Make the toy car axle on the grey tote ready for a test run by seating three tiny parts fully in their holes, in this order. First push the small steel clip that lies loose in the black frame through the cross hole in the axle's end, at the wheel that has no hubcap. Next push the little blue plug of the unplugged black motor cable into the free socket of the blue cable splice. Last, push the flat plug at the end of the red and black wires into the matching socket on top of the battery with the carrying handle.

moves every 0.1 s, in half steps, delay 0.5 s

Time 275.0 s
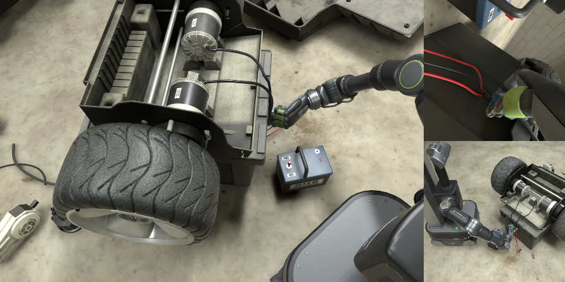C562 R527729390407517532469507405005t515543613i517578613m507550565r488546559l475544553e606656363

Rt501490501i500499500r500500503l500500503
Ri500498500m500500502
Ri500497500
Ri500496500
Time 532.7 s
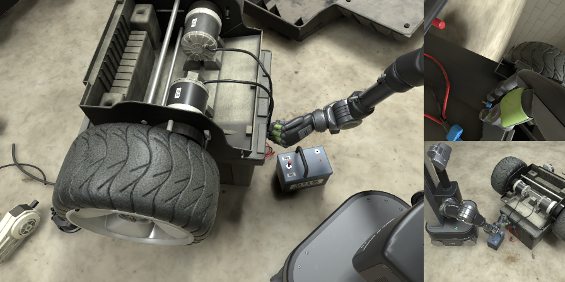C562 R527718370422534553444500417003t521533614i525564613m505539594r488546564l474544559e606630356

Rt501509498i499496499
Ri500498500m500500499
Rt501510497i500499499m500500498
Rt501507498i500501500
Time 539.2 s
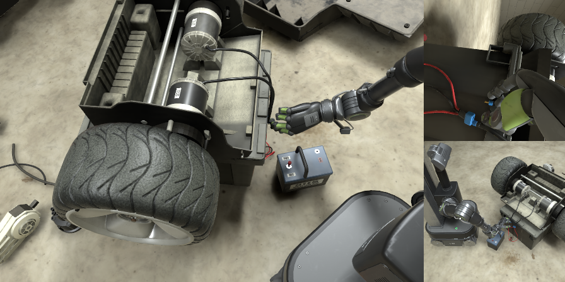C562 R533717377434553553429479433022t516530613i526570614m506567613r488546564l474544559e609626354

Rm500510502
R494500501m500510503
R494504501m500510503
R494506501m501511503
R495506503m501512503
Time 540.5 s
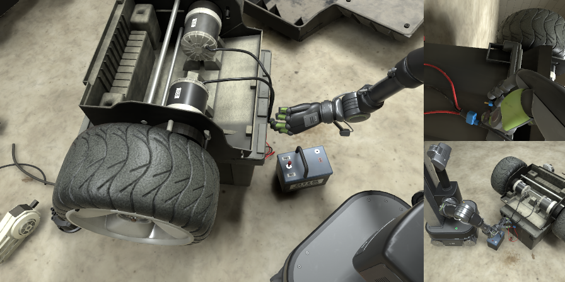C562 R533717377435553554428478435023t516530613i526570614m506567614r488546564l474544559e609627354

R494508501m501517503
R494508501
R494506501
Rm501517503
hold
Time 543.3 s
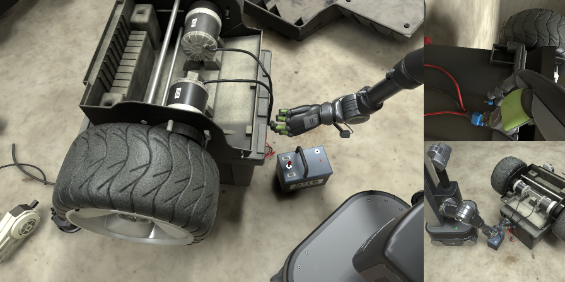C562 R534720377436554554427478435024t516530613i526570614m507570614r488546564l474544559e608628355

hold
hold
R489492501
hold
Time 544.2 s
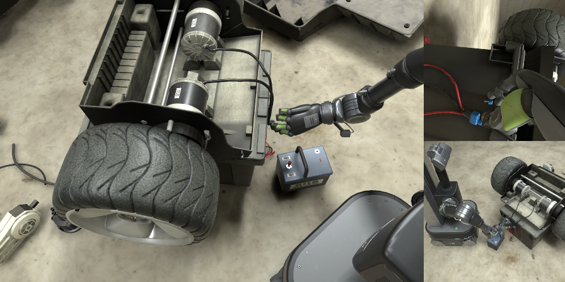C562 R534719377436554554427478435024t516530613i526570614m507570614r488546564l474544559e609628355

hold
hold
R490492503
R490490503
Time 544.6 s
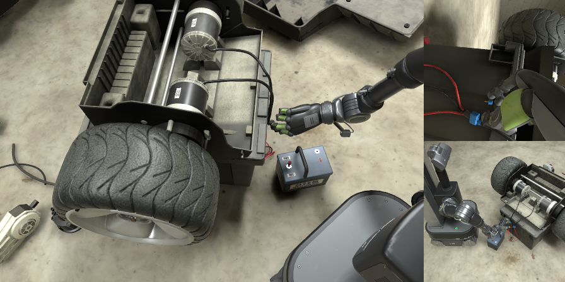C562 R534719377436554554427479435024t516530613i526570614m507570614r488546564l474544559e609627354

hold
Rm498518502
hold
hold
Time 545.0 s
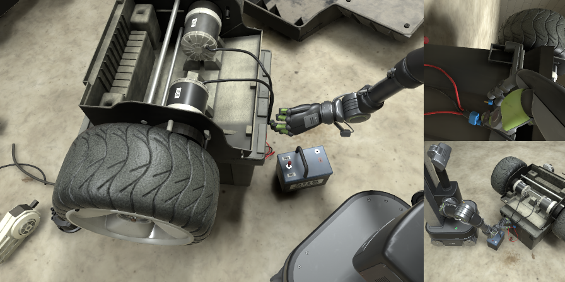C562 R534719377435554554427478435024t516530613i526570614m507570614r488546564l474544559e609627354

R489490501
hold
hold
Rm499518503
hold
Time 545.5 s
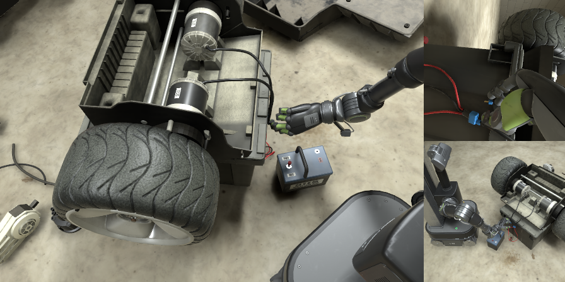C562 R534718377436554554427479435024t516530613i526570614m507570614r488546564l474544559e609627354

hold
R496496502m500518503
R502498499
R501496493
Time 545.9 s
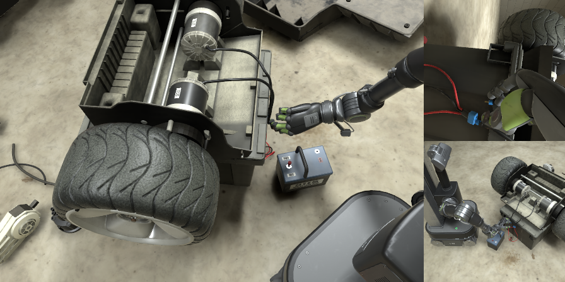C562 R534718377436554554427478435024t516530613i526570614m506570614r488546564l474544559e609627354

R496492484m500516501
R489488483m500513501
R484486486
R481486498m501511501
R482486509m501512501
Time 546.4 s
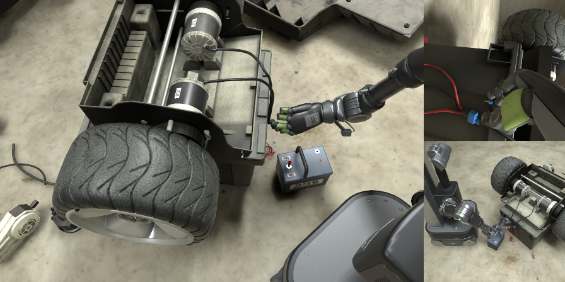C562 R534718377435554554427478435025t516530613i526570614m506573616r488546564l474544559e609627354

R486488521m500513501
R489490532
R492494538
R492496538m498513503
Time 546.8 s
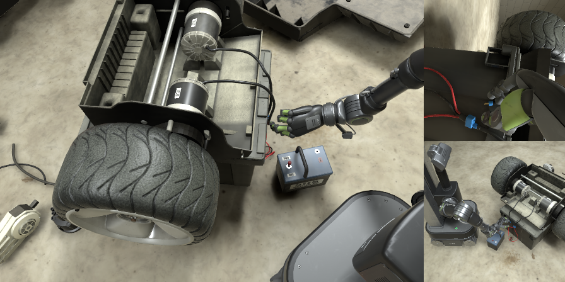C562 R534717374436554554427478435025t516530613i526570614m507572615r488546564l474544559e609625353

R492496538
R492496538m498513503
R498496528m498513503
R506496517m497513503
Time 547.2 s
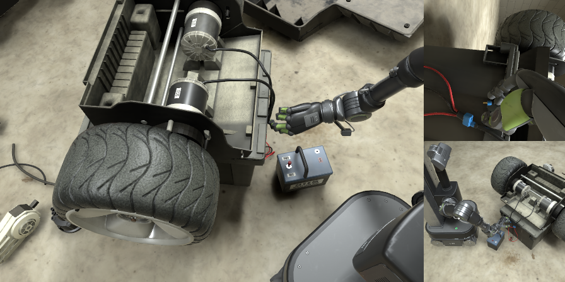C562 R533716377435554553428478434024t516530613i526570614m508571614r488546564l474544559e609625353

R511496508
R510496502m498509502
R506496499m499506501
Rm499503501
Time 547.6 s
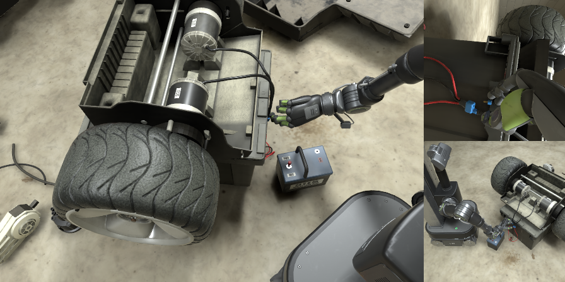C562 R534716382435554553428478434024t516530613i526570614m507571614r488546564l474544559e608626354

Rm499500500
Rm500498500
Rm501497499
Rm502496499
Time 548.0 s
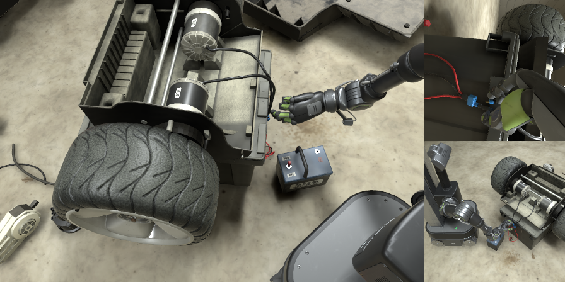C562 R536715384435554554428478434028t516530613i526570614m505578616r488546564l474544559e609626354

Rm502494498
Rm501495499
Rm500496499
R508500498
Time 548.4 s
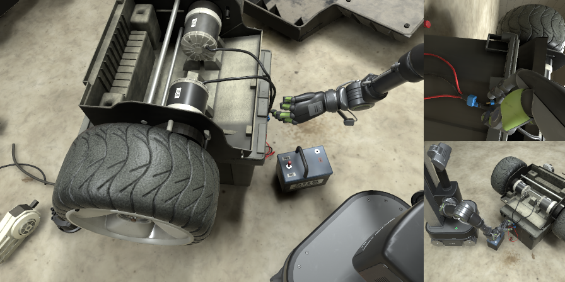C562 R537715384435553554428478434028t516530613i526570614m505578616r488546564l474544559e609626354

R517500498
R523500497495500503500e519504502
R523500497487500509500
R515502499478502514500
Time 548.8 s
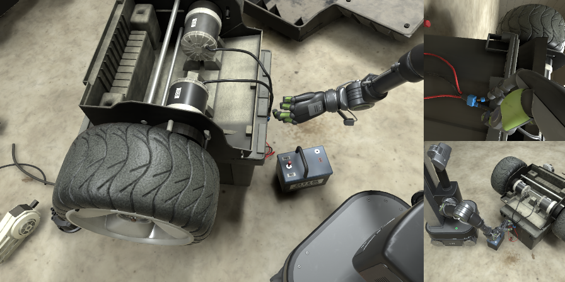C562 R537715384435553554428478434025t516530613i526570614m507572615r488546564l474544559e609626354

R505504502471502517500
R497506504465502520500
R496508502463502521500
R496506502463504521500
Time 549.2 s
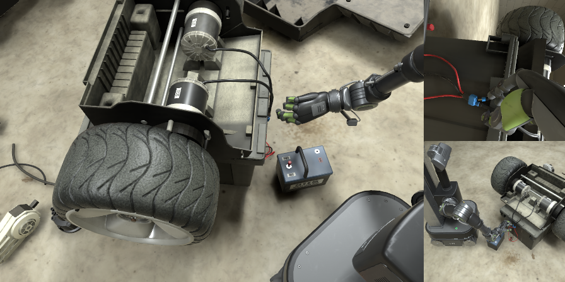C562 R540715384434554553428476435024t516530613i526570614m507570614r488546564l474544559e612627354

R496504502465504520500
R496506502464504523500
R496508502464502523500
R496508502465502520500
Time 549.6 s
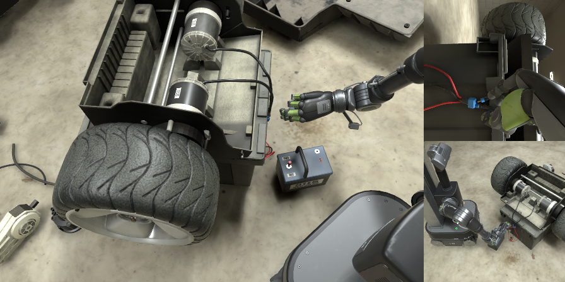C562 R541717384428555542431454443024t516530613i526570614m507570614r488546564l474544559e614634358

R496506502465502520500
R496506502465504520500
R496508502463504521500
R496508502465504520500
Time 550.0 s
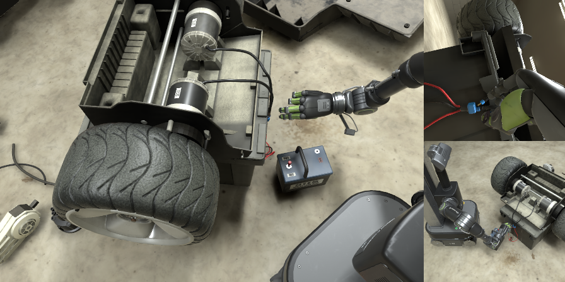C562 R540718384421553530439432459024t516530613i526570614m507570614r488546564l474544559e614642361

R496508502466502522500
R498506501471502519500
R498504501478502514500
R498502501486502507500
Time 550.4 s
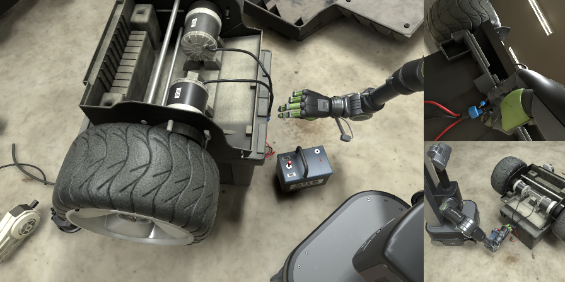C562 R539719384415549520448418476024t516530613i526570614m507570614r488546564l474544559e614649362

hold
hold
R499498498
hold
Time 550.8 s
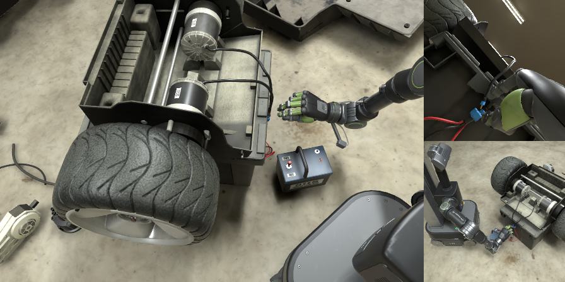C562 R538721384409539510461408500024t516530613i526570614m507570614r488546564l474544559e613658363

R497498499t500503500i500497500m500497500
R493500499t500507498i499498500m500496499l500500499
R487500500t500501500i500501500m500499500
R485502501t500505499i500498500m500497500
R486502503t502517493i499491498m500492497r500500498l500500498
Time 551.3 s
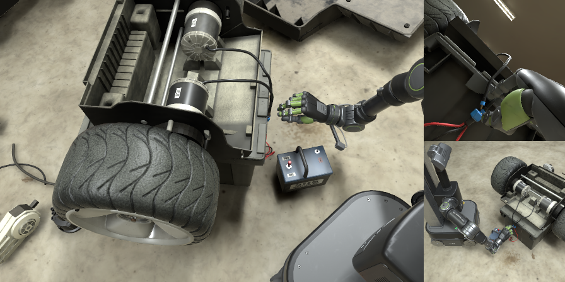C562 R538721384408537509463407504024t516530613i526570614m507570614r488546564l474544559e612659363

R487502502t500501500i500498500m500499500r500501500l500500501
R489500501502500499500t499495502i500502500m500502501r500500501l500500501
Rt499490504r500500501
hold
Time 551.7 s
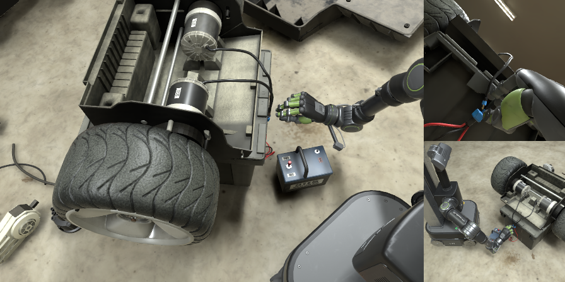C562 R536722385408537509463407504018t516534613i526568614m507568614r488546564l474544558e611659363

Rm500501500
Rt500499500
hold
hold
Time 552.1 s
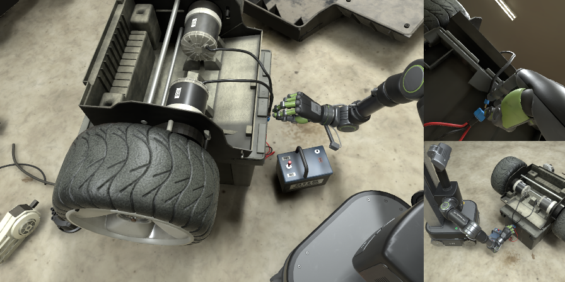C562 R534722385408538509462407503014t516535613i525565613m507566614r488546564l474544558e610660364

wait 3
R497496499
R496494500
R496494500
R496496500
R496498500
hold
R496500500
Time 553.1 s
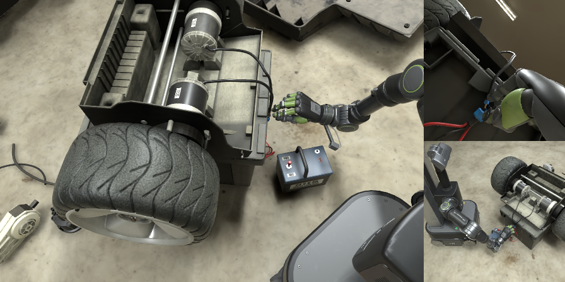C562 R534722385408538510462407503016t516533613i525564613m507567614r488546564l474544558e610660364

hold
R496498500
R496498500
R494498501
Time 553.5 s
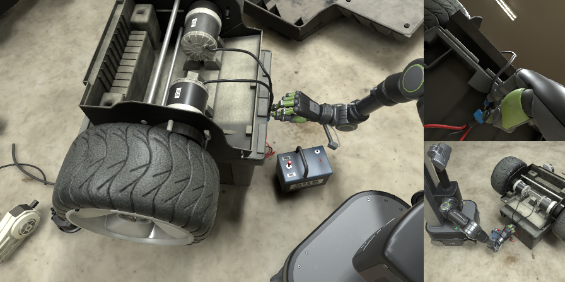C562 R533721385408538509462407503016t516533613i525564613m507567614r488546564l474544558e609660363

R494500501
R494500501m500502501
R500498500i501504501
Ri501505501m501503501
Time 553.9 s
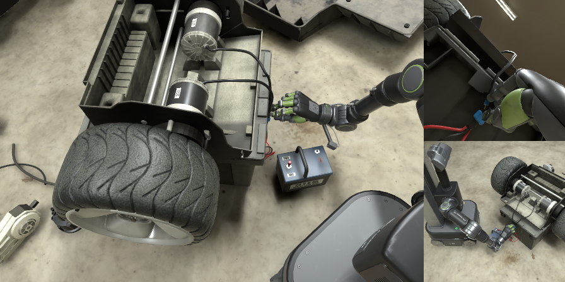C562 R532721385408538510463407503016t516533613i525564613m507566614r488546564l474544558e609660363

Ri501505501m501504501
R497498499i501504501
hold
Ri500504500
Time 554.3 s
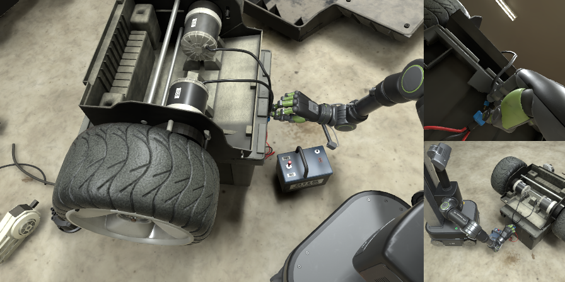C562 R532721385408537510463407503015t516533613i525564613m507565614r488546564l474544558e609660363

Rm500503501
R497498499500498500500
R496498500500494500500
R494498501500490500500i500502501m500503501
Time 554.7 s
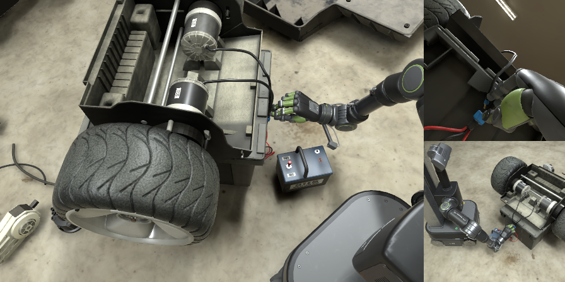C562 R533721385408538510462407503017t516533613i526567613m507567614r488546564l474544558e609660364

R494498501500488500500
R494498501500488500500m500504501
R494498501500492500500
Ri501502500
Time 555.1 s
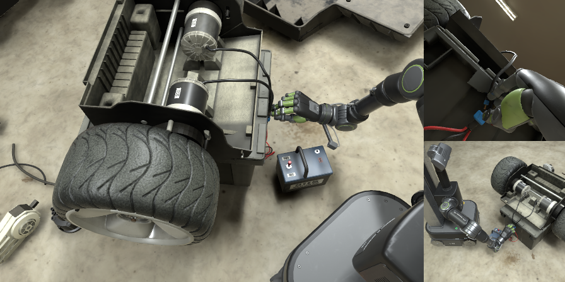C562 R533721385408538509462407503018t516533613i526568613m507567614r488546564l474544558e609660364

R495500498
hold
Rm500505502
hold
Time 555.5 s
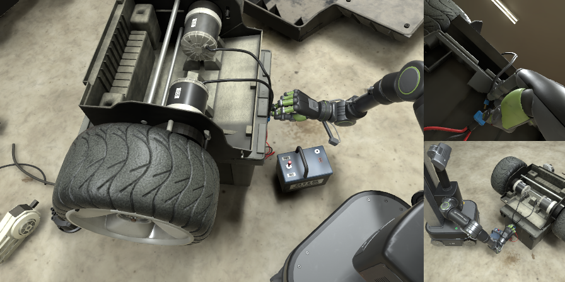C562 R533721386407537502463407500018t516533613i525568613m507566614r488546564l474544558e607661363

R495498498500500500500i500499500
R493496499499500503500i499498499
R493494499500500504500i499496499m500506502
R495492498501500506500i499498500
